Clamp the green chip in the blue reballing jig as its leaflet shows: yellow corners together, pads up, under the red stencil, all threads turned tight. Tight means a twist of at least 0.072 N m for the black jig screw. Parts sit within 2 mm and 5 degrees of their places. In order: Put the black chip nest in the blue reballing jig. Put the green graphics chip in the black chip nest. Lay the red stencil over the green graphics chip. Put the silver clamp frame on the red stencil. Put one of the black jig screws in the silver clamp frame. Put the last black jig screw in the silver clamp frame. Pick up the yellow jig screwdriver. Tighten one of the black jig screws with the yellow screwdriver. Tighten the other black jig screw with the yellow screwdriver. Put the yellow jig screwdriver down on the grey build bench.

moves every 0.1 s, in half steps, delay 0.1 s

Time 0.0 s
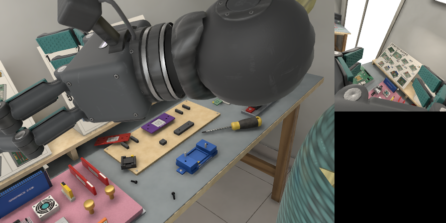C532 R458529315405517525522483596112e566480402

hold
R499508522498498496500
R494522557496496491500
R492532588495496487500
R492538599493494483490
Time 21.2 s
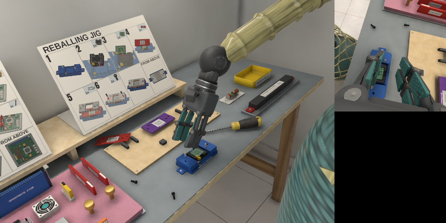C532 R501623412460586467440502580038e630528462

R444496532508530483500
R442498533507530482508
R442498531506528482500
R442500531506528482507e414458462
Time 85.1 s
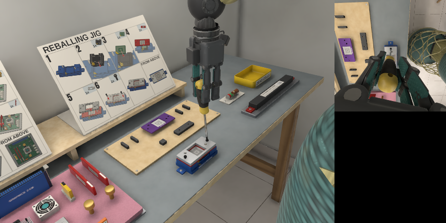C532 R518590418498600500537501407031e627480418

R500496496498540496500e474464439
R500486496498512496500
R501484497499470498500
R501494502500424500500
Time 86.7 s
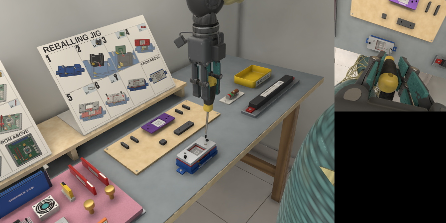C532 R518588418500600500564500577031e632508449

R500500500501392502500e495550535
R500500500500392500500
R497500499500392500500
R497500499500394500500
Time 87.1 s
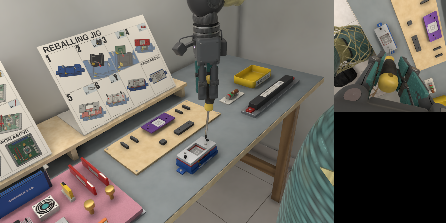C532 R518588418500600500485500599031e632519457

R500500500500394500500e492544527
R500500500500396500500
R500500500501398502500
R499500498501398502500
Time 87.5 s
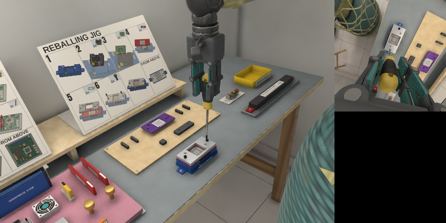C532 R518588418500600499418500557031e630528463

R499500498502396499500e487540521
R500500500502398499500
R498500501500398500500
R499500498500398500500
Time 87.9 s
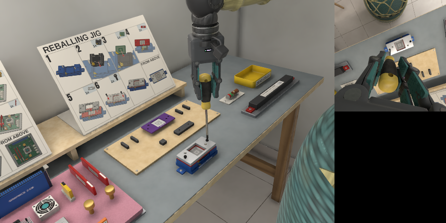C532 R517588418500600500402500481031e628537467

R499500498500398500500
R499500498501398502500e487538516
R500500500501398502500
R500500500500396500500
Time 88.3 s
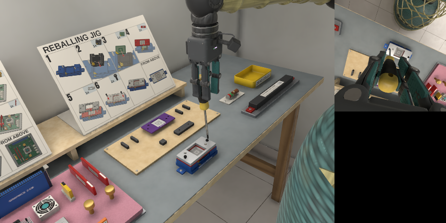C532 R517588417500600500444499417031e625544470

R500500500502404499500
R499500498503442501500
R499500498500482500500
hold
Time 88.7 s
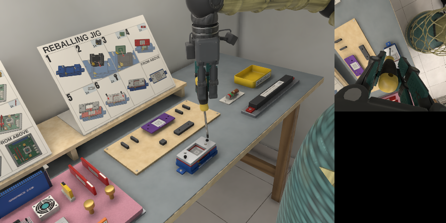C532 R517588417500600500506500400031e624550472

R500498500500500500500
R500500500500498500500
R497502499500484500500
R495504498500476500500
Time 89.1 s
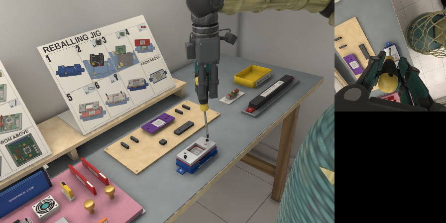C532 R518588417500600500508500400031e624550472

R497508497500496500500e494510502
R499510498500528500500e500502500
R500506500500564500500e507486495
R500502500500590500500
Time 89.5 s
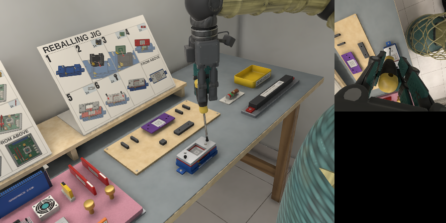C532 R517590417500600500508500400031e623551473

R500500500500600500500
R500500500497602499500
R500500500497604499500e511472489
R501500497497604499500
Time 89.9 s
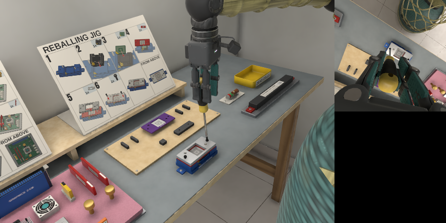C532 R517590418499600500439500421031e625544470

R501500497497602499500
R499500498497602499500
R499500498497602499500e509470485
R499500498497602499500
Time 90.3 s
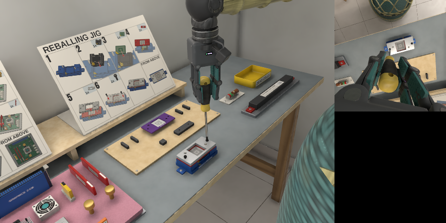C532 R517590418500600501401500489031e627536467

R498500496498604501500
R498500496498604501500
R497500499496602502500e508470483
R498500501496602502500
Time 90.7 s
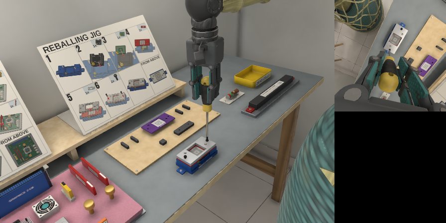C532 R517590418500600501423499564031e629528462

R498500501498604501500
R500500500498606501500e507464475
R500500500497608499500
R500500500497608499500
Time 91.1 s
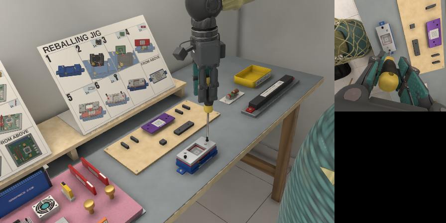C532 R517590418499600500492499600031e631520458

R499500498497608499500e505458470
R501500497497608499500
R501500497497608499500
R501500497497608499500
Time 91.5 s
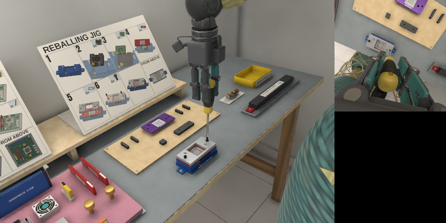C532 R517590418500600500569500573031e631510450

R501500497497608499500e500454459
R501500497499608498500
R501500497499608498500
R501500497499608498500
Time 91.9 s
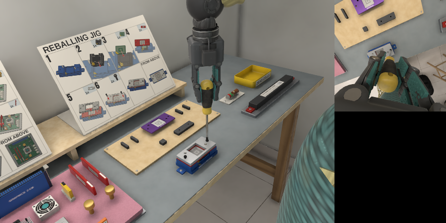C532 R518590418499600500600501497031e631498440

R501500497499608498500e488446440
R501500497498608496500
R500500496498598496500
R500500496498574496500
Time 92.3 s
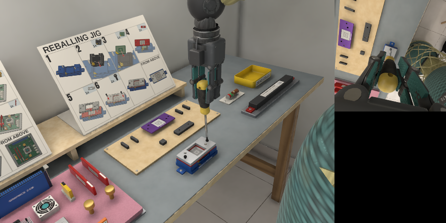C532 R518590418499600500565501424031e629486426

R500500496498556496500
R501500497497550497500
R501500497497544497500e474462439
R500492496499526498500
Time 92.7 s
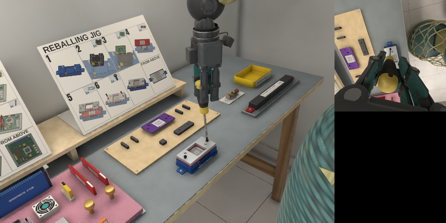C532 R518590418499600500520501402031e625477415

R500486496501500497500e496490480
R500488500499454498500e513518531
R501496502498412501500e525544574
R499500503500396500500
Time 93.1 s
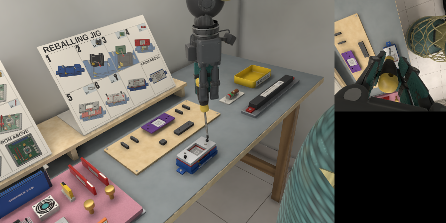C532 R518588417500600500523500403031e625475410

R499500498501394502500
R498498496501392502500
R500498500500392500500e518566577
R499500503500392500500
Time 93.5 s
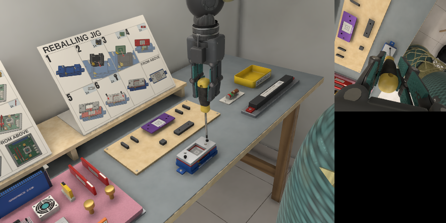C532 R518588417500600500587500451031e630487428

R498502501500394500500
R499500498501394502500
R499500498499392503500
R500500500500392500500
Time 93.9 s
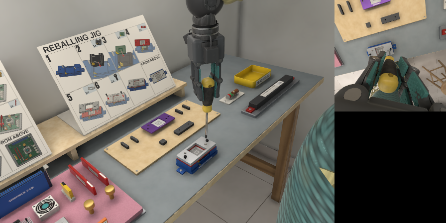C532 R518588417500600500595500531031e632501442

R498500501500394500500
R497500499500394500500
R499500498500392500500e495552539
R500500500500392500500
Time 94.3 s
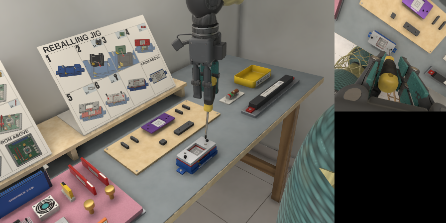C532 R518588417500600500541500591031e632512452

R500500500501392502500
R499500498501392502500
R499500498500394500500
R498500501500396500500e490544528
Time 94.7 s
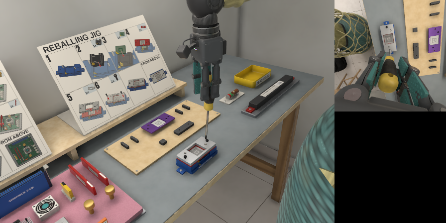C532 R518588417499600500459500591031e631522459

R498500501500396500500
R500500500500396500500
R499500498500398500500
R499500498501398502500e491540519
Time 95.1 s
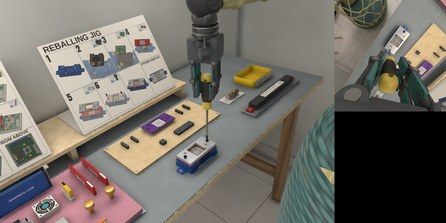C532 R518588418500600499406500534031e629531464

R499500498503398501500
R500500500502398499500
R497498499500398500500
R497500499500398500500e487536516
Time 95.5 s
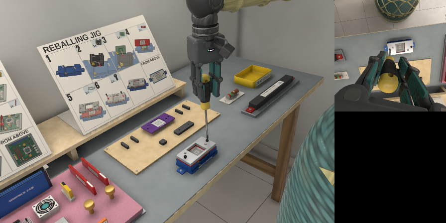C532 R517588417500600500410500457031e627539468

R500500500501398502500
R500500500501398502500
R499500498500396500500e486534513
R499500498502412499500
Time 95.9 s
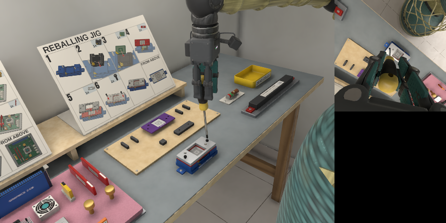C532 R517588417499600499467499406031e625546471

R498500501502454499500
hold
hold
R499500498
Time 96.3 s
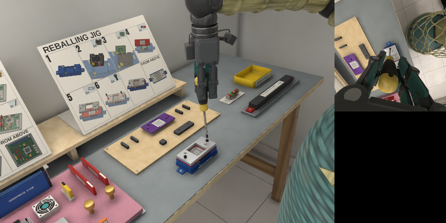C532 R517588417500600500508500400031e623550472

hold
hold
R499500498
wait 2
R501500497500484500500
R499504498500474500500
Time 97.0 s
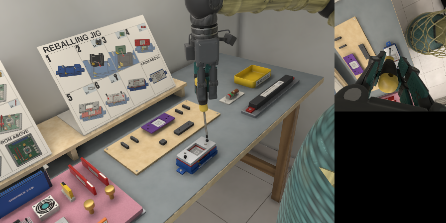C532 R517589417500600500509500400031e623550472

R497508499500496500500
R499510498500528500500
R500506500500562500500e507490497
R500502500498588501500
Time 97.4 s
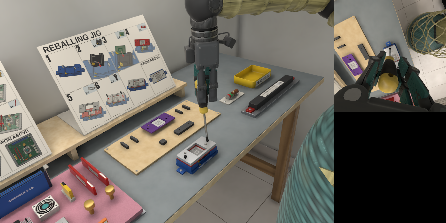C532 R517590417500600500501500400031e623550473

R500500500498598501500
R499500498497600499500
R499500498497602499500e511472489
R499502498497600499500
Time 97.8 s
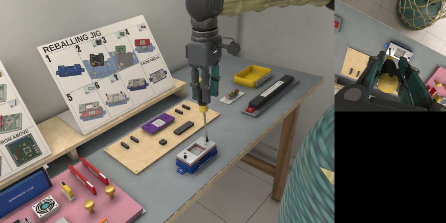C532 R517590417500600501432500427031e625544470

R499502498497600499500
R499502498496602500500
R499502498496600502500e512474486
R499502498498600501500
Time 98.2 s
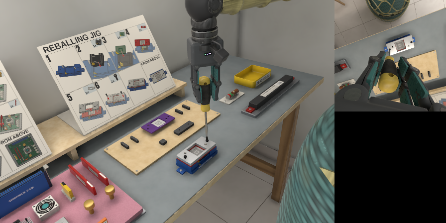C532 R517590418500600501400500496031e627536467

R499502498497600499500
R497502497497600499500e506470484
R497502499496602502500
R498500501498602501500
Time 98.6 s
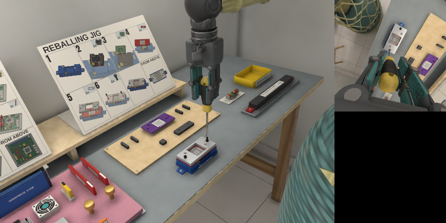C532 R517591417500600501426500567031e628529463

R499500498498600501500
R499500498498600501500e507466480
R500500500497600499500
R500500500496602500500
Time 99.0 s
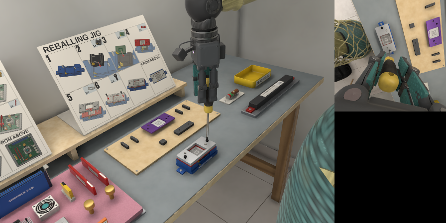C532 R517591418500600501494499600031e630521458

R502500499497602499500
R501500497497600499500
R501500497497600499500e505462470
R501500497497600499500
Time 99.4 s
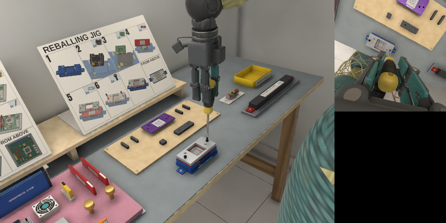C532 R517591418500600501566500575031e631511451

R501500497497600499500
R499500498497594499500
R499500498499558498500
hold
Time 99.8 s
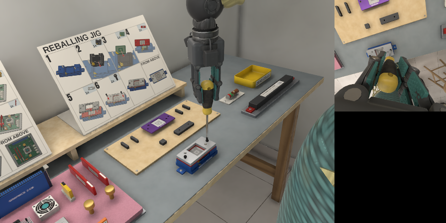C532 R518591418500600500599500513031e631501443

R500500500498502501500
hold
R499500498500508500500
R499500498500544500500e497482482
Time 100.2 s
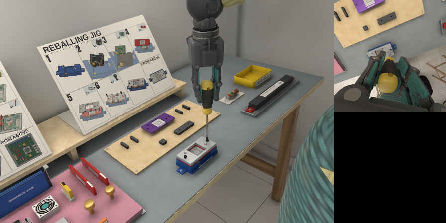C532 R518591418499600500600501509031e631500442

R501500497499584498500
R501500497497602499500
R500500496499606498500
R500500496499606498500
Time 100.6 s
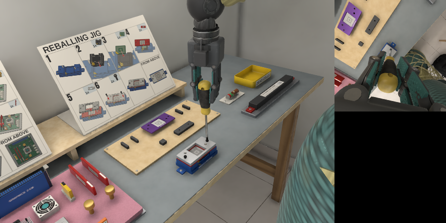C532 R518591418499600500585501448031e631492434

R500500496498598496500e481448434
R501500497498560496500
hold
R502500499497504499500
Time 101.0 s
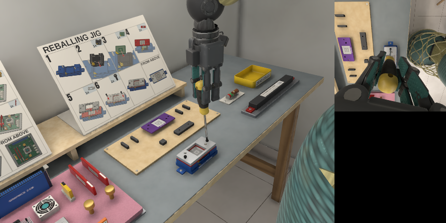C532 R518591418499600501545501411031e627481420

hold
hold
R499496498499492498500
R502492499499484498500
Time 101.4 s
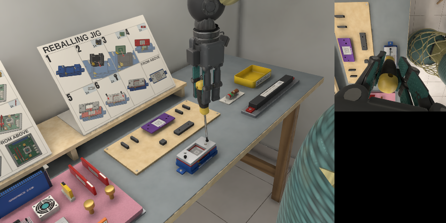C532 R518591418499600501545501411031e627481420

R502480499497482499500
R500474500497478499500
R498482501500446500500
R498494501501410502500
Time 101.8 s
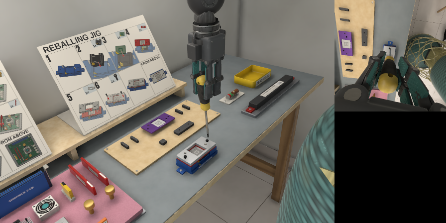C532 R518587418500600500561500421031e630484423

R501500502501394502500
R501502502500392500500
R499500498500392500500e505560563
R499500498501394502500
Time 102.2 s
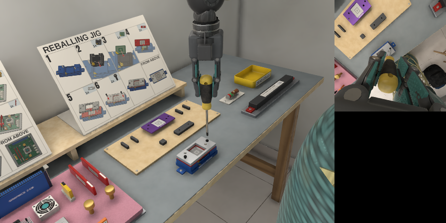C532 R518587418500600500599500490031e632495437

R500500500501392502500
R500500500500392500500
R497500499500392500500e497554545
R498500501501392502500
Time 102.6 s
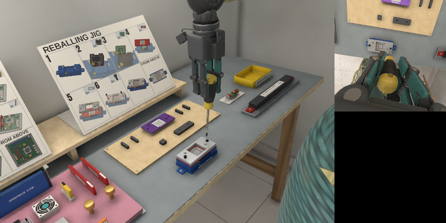C532 R518586418500600500574500567031e633507448

R500500500501392502500
R502500499500392500500
R500500500500392500500
R500500500500394500500e492546532
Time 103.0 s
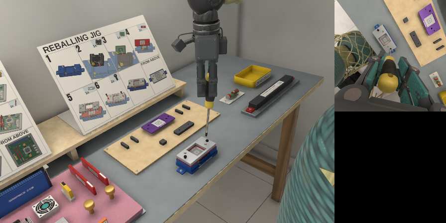C532 R518587418500600500500500600031e632518456

R500500500501396502500
R499500498501396502500
R499500498502396499500
R500500500502396499500e487540521
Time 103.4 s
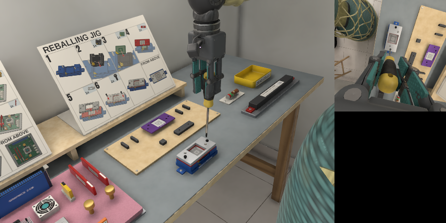C532 R518587418499600500427500569031e631527462

R498500501500398500500
R500500500500398500500
R499498498500396500500
R499500498501396502500e488540518
